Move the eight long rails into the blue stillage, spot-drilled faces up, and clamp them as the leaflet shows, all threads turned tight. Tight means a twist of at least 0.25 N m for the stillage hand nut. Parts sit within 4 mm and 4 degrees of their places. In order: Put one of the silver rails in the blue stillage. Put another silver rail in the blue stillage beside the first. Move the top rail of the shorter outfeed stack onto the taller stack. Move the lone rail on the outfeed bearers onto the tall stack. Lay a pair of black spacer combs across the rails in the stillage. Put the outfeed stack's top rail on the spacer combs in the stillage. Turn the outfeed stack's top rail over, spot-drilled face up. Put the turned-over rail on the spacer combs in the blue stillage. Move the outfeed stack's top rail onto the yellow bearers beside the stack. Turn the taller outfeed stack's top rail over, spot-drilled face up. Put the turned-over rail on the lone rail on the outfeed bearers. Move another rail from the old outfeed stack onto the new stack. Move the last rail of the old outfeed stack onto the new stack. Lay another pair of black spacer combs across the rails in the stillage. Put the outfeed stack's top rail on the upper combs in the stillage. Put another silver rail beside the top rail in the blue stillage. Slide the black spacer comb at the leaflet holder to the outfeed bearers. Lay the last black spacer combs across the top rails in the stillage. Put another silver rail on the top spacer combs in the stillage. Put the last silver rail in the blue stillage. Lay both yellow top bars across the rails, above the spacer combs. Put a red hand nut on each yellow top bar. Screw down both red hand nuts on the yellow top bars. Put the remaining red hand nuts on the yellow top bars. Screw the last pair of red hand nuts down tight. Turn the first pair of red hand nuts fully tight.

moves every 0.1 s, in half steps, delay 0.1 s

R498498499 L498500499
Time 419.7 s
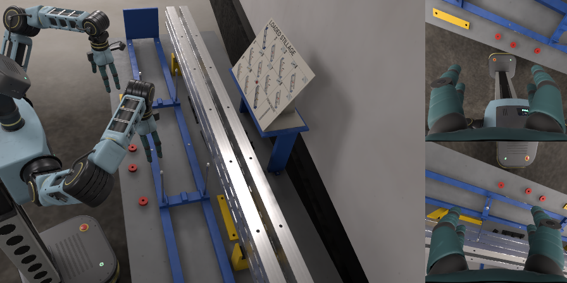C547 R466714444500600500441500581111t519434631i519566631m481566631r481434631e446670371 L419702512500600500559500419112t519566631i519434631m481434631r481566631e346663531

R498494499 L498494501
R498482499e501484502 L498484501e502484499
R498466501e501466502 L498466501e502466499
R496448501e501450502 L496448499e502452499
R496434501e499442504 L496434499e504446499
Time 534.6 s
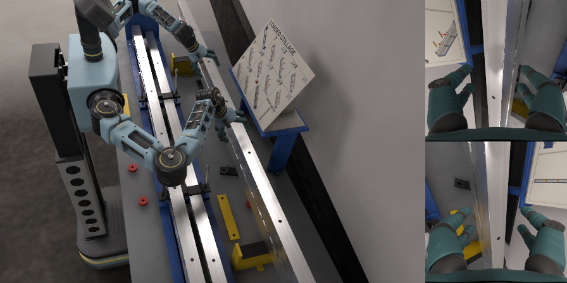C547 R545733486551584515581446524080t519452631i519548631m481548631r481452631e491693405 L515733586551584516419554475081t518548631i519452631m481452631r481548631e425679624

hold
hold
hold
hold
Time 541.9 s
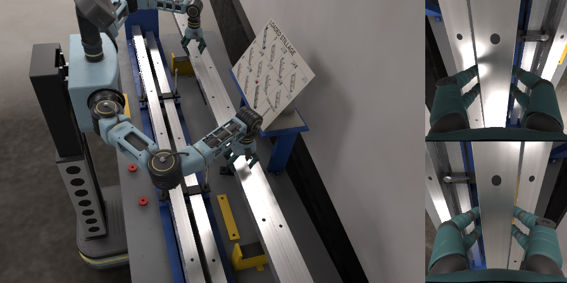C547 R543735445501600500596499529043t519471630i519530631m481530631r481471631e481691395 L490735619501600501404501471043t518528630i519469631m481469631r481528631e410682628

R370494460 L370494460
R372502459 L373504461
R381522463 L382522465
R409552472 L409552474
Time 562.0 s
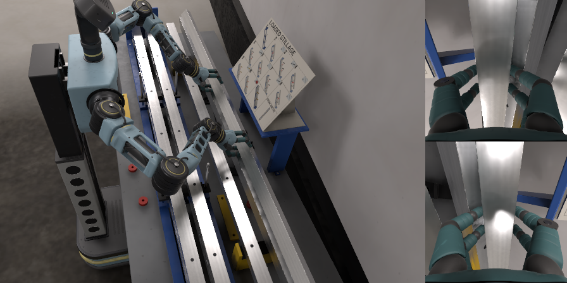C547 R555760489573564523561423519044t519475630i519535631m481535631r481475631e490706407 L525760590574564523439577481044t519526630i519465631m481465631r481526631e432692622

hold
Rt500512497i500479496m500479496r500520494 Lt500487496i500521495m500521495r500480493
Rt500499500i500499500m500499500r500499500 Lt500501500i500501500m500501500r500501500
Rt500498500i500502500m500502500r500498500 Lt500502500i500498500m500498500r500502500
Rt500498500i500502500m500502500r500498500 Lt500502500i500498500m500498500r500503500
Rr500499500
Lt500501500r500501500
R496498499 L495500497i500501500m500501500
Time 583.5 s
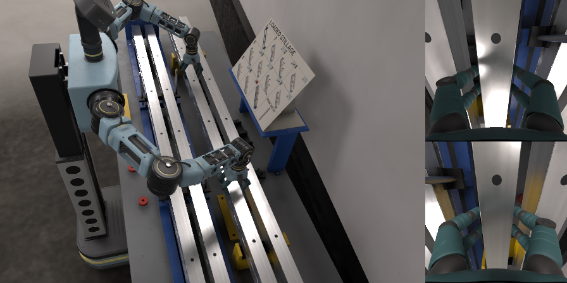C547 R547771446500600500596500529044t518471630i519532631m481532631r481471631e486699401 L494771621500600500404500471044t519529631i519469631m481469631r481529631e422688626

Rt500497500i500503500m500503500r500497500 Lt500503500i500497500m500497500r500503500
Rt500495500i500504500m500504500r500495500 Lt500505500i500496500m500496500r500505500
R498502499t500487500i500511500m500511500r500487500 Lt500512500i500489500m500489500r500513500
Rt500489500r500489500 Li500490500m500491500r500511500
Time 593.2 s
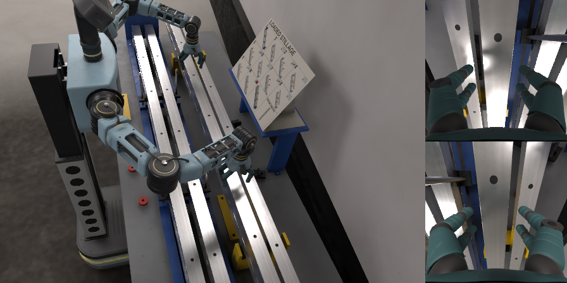C547 R550755447500600500596500529074t518455631i519545631m481545631r481455631e489695403 L496755622500600500404500471075t518545631i519455631m481455631r481545631e424683625

R603504533497500505500 L604504531499500504500
R594518530497500505500 L593518528500500506500
R564540519497500505500 L564542519499500504500
R532568510 L531570508e561536460
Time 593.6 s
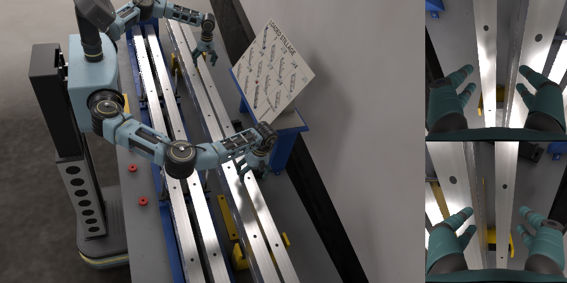C547 R566756452496600499596504529074t518455631i519545631m481545631r481455631e500697421 L513756627496600499404495471075t518545631i519455631m481455631r481545631e442686616

R507576502 L509576502
R498558499 L498556499502500499500
L496530499
R498510499
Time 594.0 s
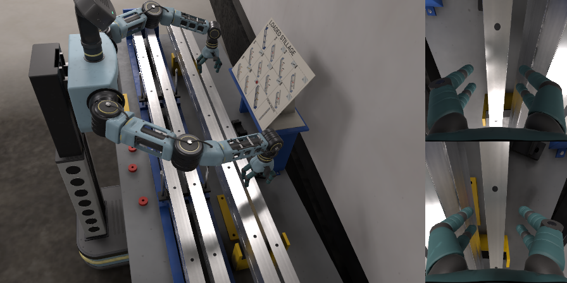C547 R569766453495600499596505529074t518455631i519545631m481545631r481455631e501701425 L516766627495600498404494471075t518545631i519455631m481455631r481545631e446690613

hold
hold
hold
R501528483 L504528484
R508556469 L508554471
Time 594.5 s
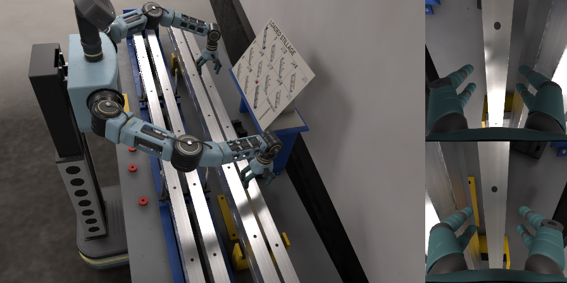C547 R569767452495600499596505529074t518455631i519545631m481545631r481455631e501701425 L516767627495600498404495471075t518545631i519455631m481455631r481545631e446691613

R508570469 L508570469
R505564482 L505562480
R500542494 L500542492
R496522499
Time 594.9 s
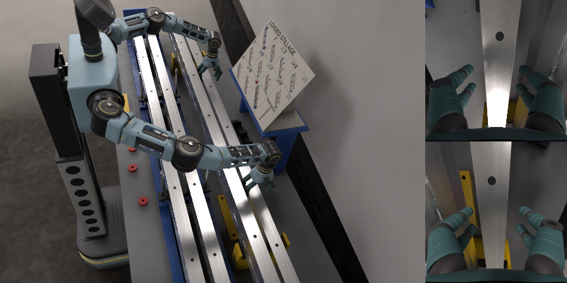C547 R571778448495600499596505529074t518455631i519545631m481545631r481455631e501706429 L517778623494600499404494471075t518545631i519455631m481455631r481545631e449697610

L496506499
hold
L498500499
R498498499
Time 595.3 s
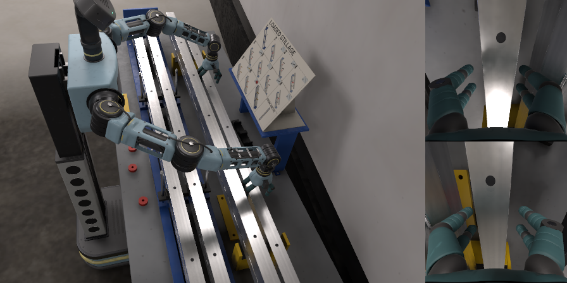C547 R570780448495600499596505529074t518455631i519545631m481545631r481455631e501707429 L517780623495600499404494471075t518545631i519455631m481455631r481545631e449697610

hold
hold
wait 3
R496496499
hold
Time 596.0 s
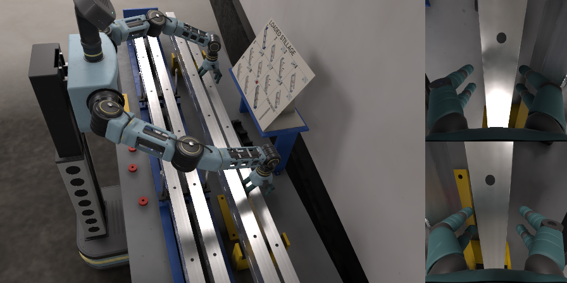C547 R571780448495600499596505529074t518455631i519545631m481545631r481455631e501707429 L517780623495600499404495471075t518545631i519455631m481455631r481545631e449697610

hold
hold
Rt501506501i500495500m500495500r500505500 Lt500495500i500505500m500504500r500496500
hold
Rt500506500i500495500m500495500 Lt500495500i500505500m500504500r500496500
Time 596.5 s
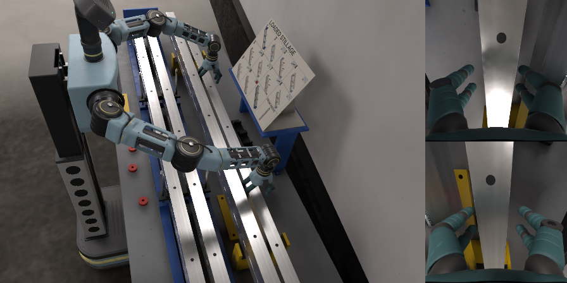C547 R570780448495600499596505529066t519459631i519542631m481542631r481458631e501706429 L517780623495600499404495471068t518542631i519458631m481457631r481543631e449697610

Rt500505500i500495500m500495500r500505500 Lt500495500i500505500m500504500r500496500
Rt500505500i500495500m500495500r500505500 Lt500495500i500505500m500504500r500496500
Rt500505500i500495500m500495500r500505500 Lt500495500i500505500m500505500r500495500
Rt500499500i500495500m500495500r500505500 Lt500499500i500505500m500505500r500495500
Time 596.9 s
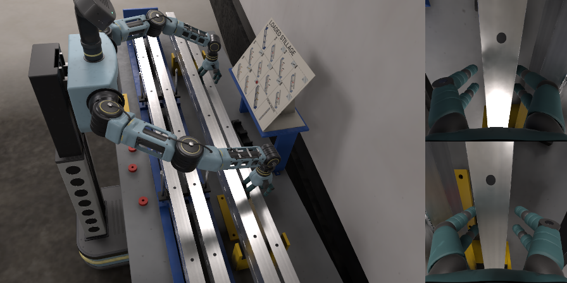C547 R570780448495600499596505529057t519463631i519537631m481537631r481463631e501706429 L517780623495600499404495471058t518537631i519463631m481461631r481539631e449697610

Rt500499500i500495500m500495500r500500499 Li500505500m500505500r500495500
Ri500495500m500495500r500499500 Lt500501500i500505500m500505500r500495500
Ri500495500m500495500 Li500505500m500505500r500500499
Ri500495500m500495500 Li500505500m500505500
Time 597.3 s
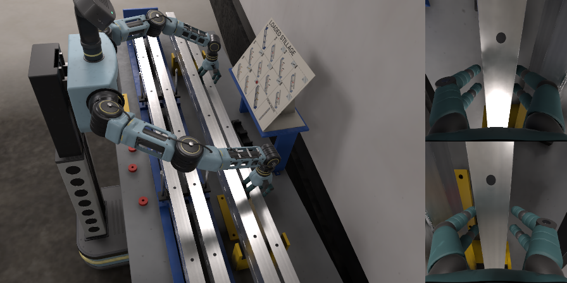C547 R570780448495600499596505529053t519462631i519531631m481531631r481462631e501707429 L517780623495600499404494471053t518537631i519469631m481467631r481536631e449697610

Ri500495500m500495500 Li500505500m500505500
Ri500495500m500495500 Li500505500m500505500
Ri500495500m500495500 Li500505500m500506500
Ri500495500m500495500 Li500502500m500506500
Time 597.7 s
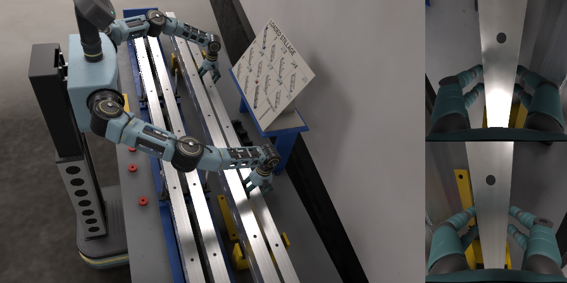C547 R571780448495600499596505529048t519462631i519526631m481526631r481462631e501706429 L517780623495600499404495471048t518538631i519473631m481473632r481538631e449697610

Rt500505499i500493498m500493498r500508499 Li500500499m500506500
Rt500516498i500479493m500479493r500524496 Lt500490499i500515496m500514496r500485499
Rt500526494i500466485m500467485r500538489 Lt500479496i500529489m500527489r500469493
Rt500527493i500463482m500463482r500540487 Lt500472493i500538482m500538481r500458486
Ri500463481r500539486
R496494501 L498494499i500537481r500460486
R502472501 L502472501m500537481
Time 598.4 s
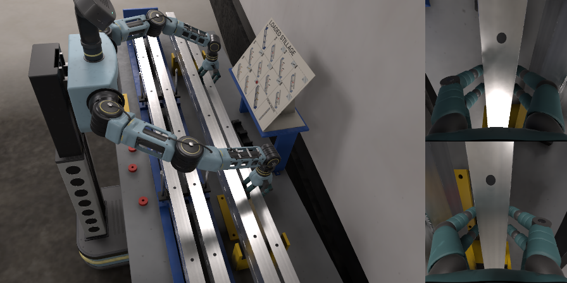C547 R570780448495600498596505529043t519465631i519524631m481524631r481465631e501707429 L517780623495600499404495471044t518535631i519475631m481475631r481535631e449697610

R507446504m500463481 L507444502
R508410506e507456502 L508408506
R498382507 L500382506501500498500
R490358507501500498500 L491360507501500496500e487434512
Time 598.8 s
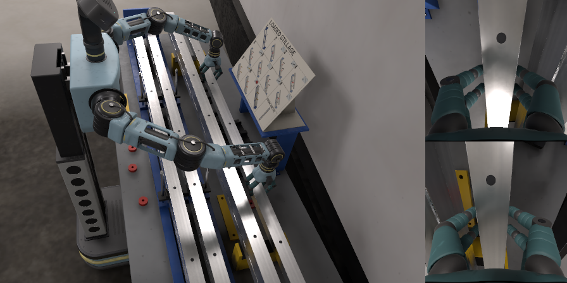C547 R573770449495600498596505529043t519465631i519524631m481524631r481465631e501701427 L520770624495600499404495471044t518535631i519475631m481475631r481535631e448692612

R483356507501500496500 L485356504501500496500
R465368502501500496500 L467368501501500496500
R441392496501500498500 L442390494501500496500
R411426486501500498500 L413426485
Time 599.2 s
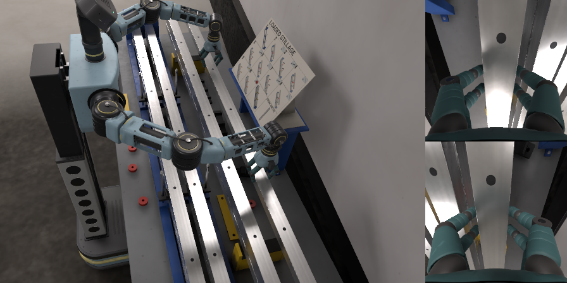C547 R569750450498600499596502529043t519465631i519524631m481524631r481465631e499693418 L516750625497600500404498471044t518535631i519475631m481475631r481535631e440682617

R388454480 L390456477
R383482475501500502500e444494414 L385482474499500502500
R394496478498500509500 L393496476498500507500
R427502485 L427502483496500507500
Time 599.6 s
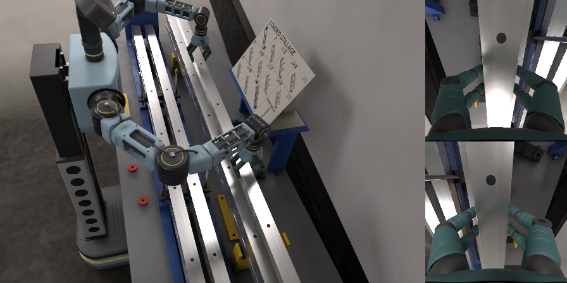C547 R551745447499600499596501529043t519465631i519524631m481524631r481465631e489692403 L498745622498600500404498471044t518535631i519475631m481475631r481535631e423680625

R459502493 L460500491
L484498496
R491494498 L493494498499500502500
R493490498501500502500
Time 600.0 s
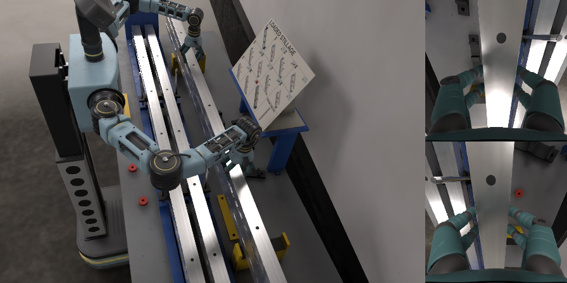C547 R547747446496600498596505529043t519465631i519524631m481524631r481465631e487692400 L494747621495600499404495471044t518535631i519475631m481475631r481535631e420681626

hold
hold
L495490497
R498502501 L499500498
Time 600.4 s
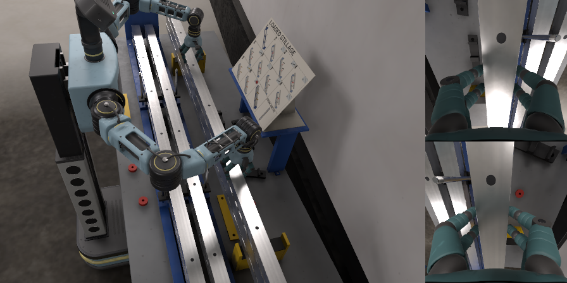C547 R547746446495600498596505529043t519465631i519524631m481524631r481465631e487692400 L494747621495600499404495471044t518535631i519475631m481475631r481535631e420681626

R503518503 L504516499e519498495
R505528503 L504526499e519500495
R503528503 L502526499
R499518502 L499516498
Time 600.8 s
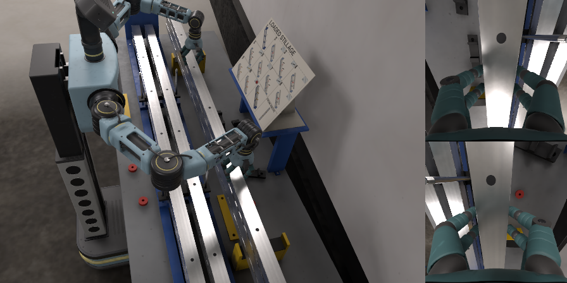C547 R548751446495600498596505529043t519465631i519524631m481524631r481465631e488694401 L495751621495600499404494471044t518535631i519475631m481475631r481535631e421682625

hold
hold
hold
hold
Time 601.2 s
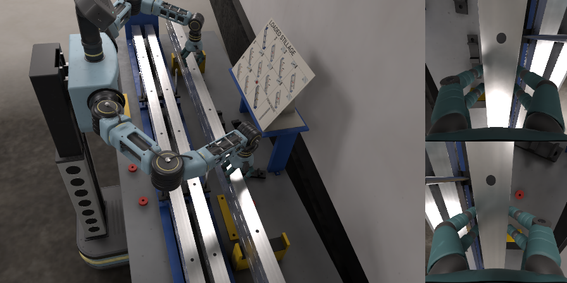C547 R548753446496600498596505529043t519465631i519524631m481524631r481465631e488694401 L495753621495600499404495471044t518535631i519475631m481475631r481535631e422682625

hold
R496504499t500513498i500480493m500480493r500521496 L497500497t500487498i500520494m500520493r500479496
Rt500501500i500501500m500501500r500501500 Lt500499500i500499500m500499500r500499500
Rt500498500i500502500m500502500r500498500 Lt500502500i500498500m500498500r500502500
Rt500496500i500503500m500503500r500496500 Lt500504500i500497500m500497500r500504500
Rt500493500i500511500m500511500r500493500 L498502499t500507500i500488500m500489500r500507500
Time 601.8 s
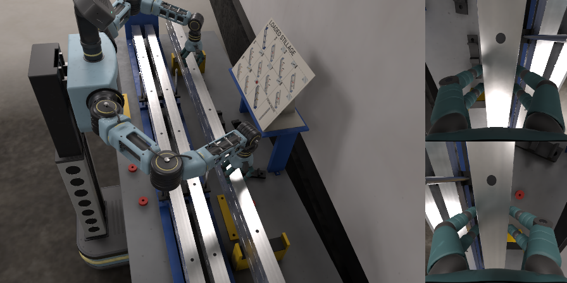C547 R548753446496600499596505529048t519463631i519528631m481528631r481463631e488694402 L495753621495600499404495471049t518537631i519472631m481472632r481537631e422682625

Ri500514500m500514500 Li500487499m500486499
Rt500500501i500510500m500510500r500499500 Lt500501500i500491500m500490499r500501500
Rt500503500i500504500m500504500r500502500 Lt500497500m500496499r500498500
R498484501t500503500r500503500 L498484499
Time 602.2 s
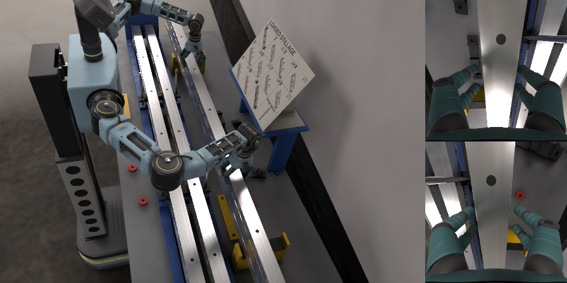C547 R548753446495600499596505529064t519459631i519539631m481539631r481458631e488694402 L495753621495600499404495471065t518542631i519461631m481460631r481541631e422682625

R498460501 L498460499
R482442495 L482442495
R450438485499500498500 L453440486501500498500
R418448475501500498500 L419448477
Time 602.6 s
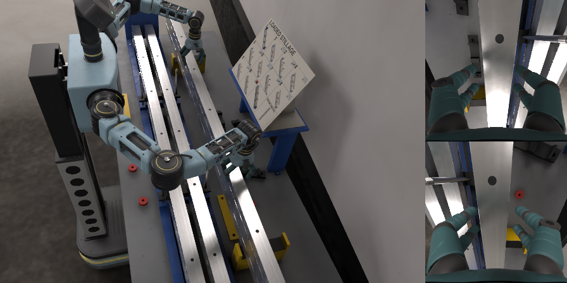C547 R547747446495600499596505529062t519461631i519539631m481539631r481461631e486693400 L494747620495600499404495471063t518539631i519460631m481461631r481540631e418681626

R396458469501500496500 L394458470501500498500
R383466467 L383466467501500498500
R378472464501500498500 L380472465501500498500
R380474465 L382474465499500498500
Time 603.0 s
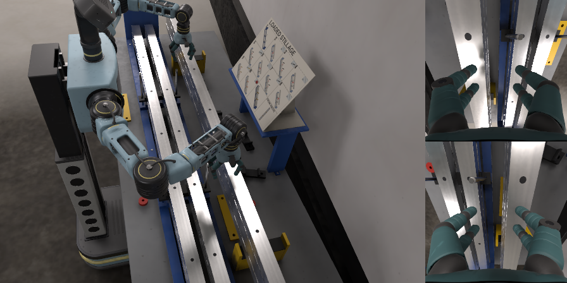C547 R530740441499600499596502529062t519461631i519539631m481539631r481461631e473691389 L477740616498600500404498471063t518539631i519460631m481461631r481540631e400686628

R384474466501500498500 L384476466499500498500
R403478471 L403478471499500498500
R434486481 L434486481
R466494489 L466494491
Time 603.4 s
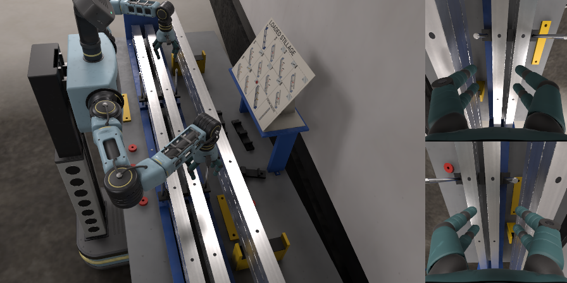C547 R512736436501600500596499529062t519461631i519539631m481539631r481461631e458689381 L460736611501600500404501471063t518539631i519460631m481461631r481540631e384693626

hold
hold
hold
hold
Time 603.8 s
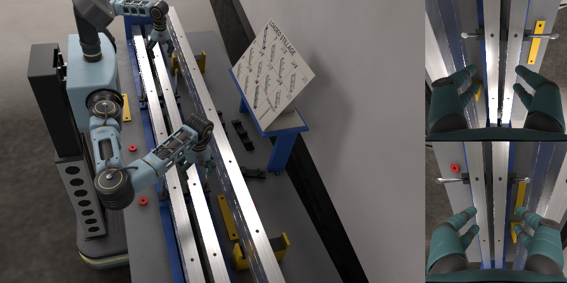C547 R510736436500600500596500529062t519461631i519539631m481539631r481461631e457689381 L457736610500600500404500471063t518539631i519460631m481461631r481540631e383694626

R496498499
B501500500
B509500500
B522500500
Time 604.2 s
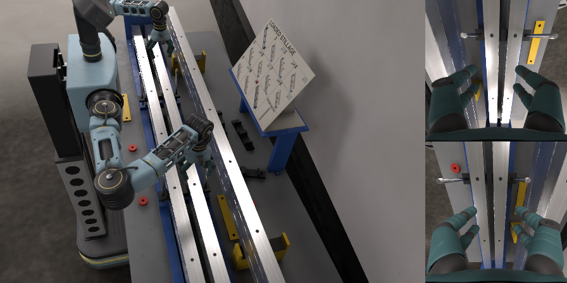C547 R510736436500600500596500529062t519461631i519539631m481539631r481461631e458689381 L457736610500600500404500471063t518539631i519460631m481461631r481540631e385694626

B533500500
B535500500
B528500500
hold
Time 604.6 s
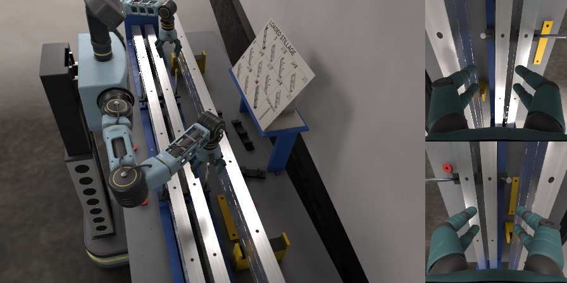C547 R524736440500600500596500529062t519461631i519539631m481539631r481461631e471689385 L471737614500600500404500471063t518539631i519460631m481461631r481540631e397694630

hold
hold
hold
hold
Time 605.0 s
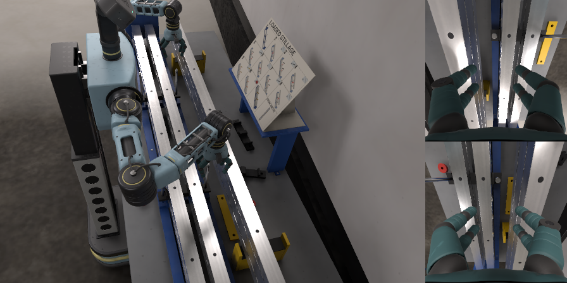C547 R523735439501600500596499529062t519461631i519539631m481539631r481461631e471689385 L470736614501600500404501471063t518539631i519460631m481461631r481540631e397694630

hold
hold
hold
hold
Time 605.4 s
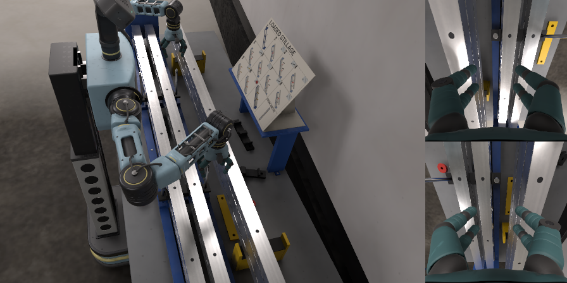C547 R525736440500600500596500529062t519461631i519539631m481539631r481461631e471689385 L472736615500600500404500471063t518539631i519460631m481461631r481540631e397694630

hold
hold
hold
R519500507500524500500t500503500i500495500m500495500r500505500 L542502509500502500500t500497500i500505500m500505500r500495500
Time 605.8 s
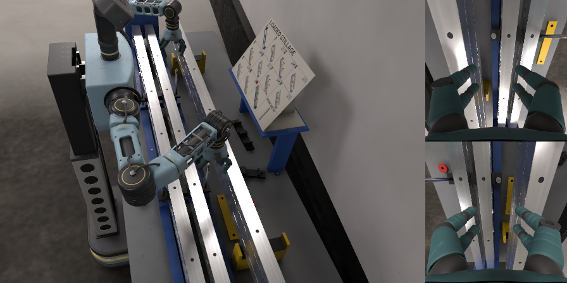C547 R524736440500600500596500529062t519461631i519539631m481539631r481461631e471689385 L471736614500600500404500471063t518539631i519460631m481461631r481540631e398694630

R535500515500548500500t500512499i500482498m500482498r500518498 L582504518500504500500t500488499i500517498m500518498r500483498
R554502520500566500500t500505499i500492499m500492499r500508499 L617506525500506500500t500495500i500507500m500508500r500493500
R562506522500572500500t500499500i500502500m500503500r500498500 L632508527499508498500t500501500i500498500m500498500r500502500
R562506522499574498500r500492501 L634508526501508498500
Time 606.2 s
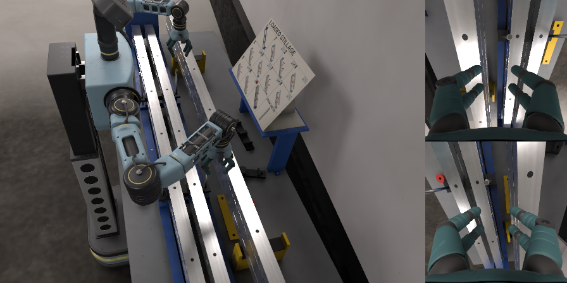C547 R530736442499600500600501504044t519468630i519529630m481529630r481471630e479690388 L484737617499600500404499473046t518532631i519470631m481471630r481530631e413686632

R558504523499574498500 L632508525501508498500e624460490
R554502522499574498500i500503500r500497500 L625518525501508496500e619466481
R556502522501574498500m500501500 L619536525501508496500
R558502523501574498500 L602566521
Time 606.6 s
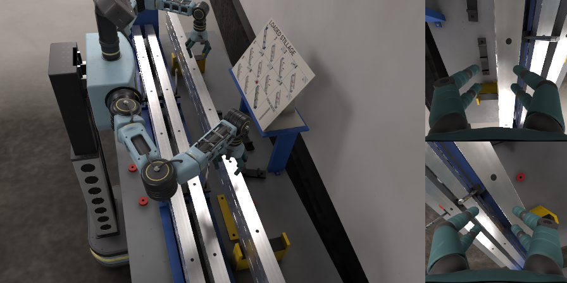C547 R541737446499600499593501462055t519464631i519535631m481536631r481464631e488691393 L506740622498600499403498478055t518535631i519464631m481465630r481536631e433681630

R559502525501574498500 L578592518501506498500
R559502525499574498500e548498536 L549616511
R557502524499574498500 L524628506
R558502523499574498500 L507632496
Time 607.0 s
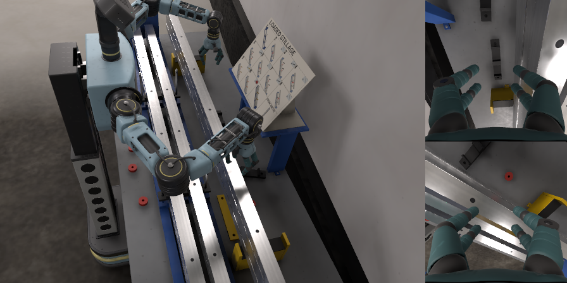C547 R551738450499600500568501427055t519464631i519536631m481536631r481464631e496692399 L519755624498600499402498481055t518536631i519464631m481465630r481536631e445685626

R558506523499574498500 L504632484
R558514523499574498500 L508624462e540546480
R558526523499572498500 L516612439e544540473
R554554520499568498500 L524590414e553536466
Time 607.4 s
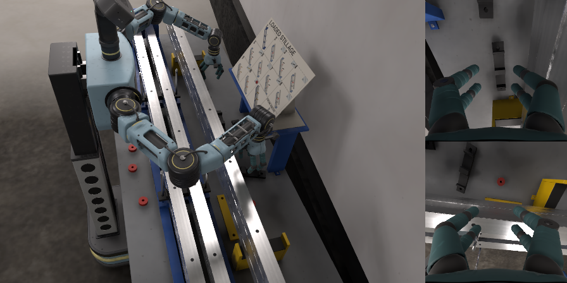C547 R561739454499600500532500405055t519464631i519536631m481536631r481464631e503693407 L521776621498600500402498481055t518536631i519464631m481465630r481536631e451693623

R549584517499560498500 L530568394e559530458
R532612512499542498500 L533550381e558526455
R517628508501524496500 L535538374e562522447
R504636507501510496500 L534534372e564524440
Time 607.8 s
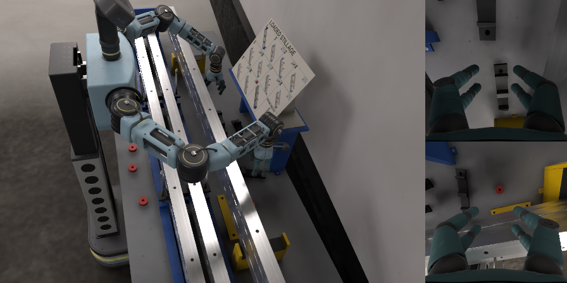C547 R569753457498600500500500400055t519464631i519536631m481536631r481464631e507698412 L526788604499600500402499481055t518536631i519464631m481465630r481536631e461697616

R495636512 L534532372499500498500
R486630531 L536530376
R480620554 L532528385
R471602581 L522520417
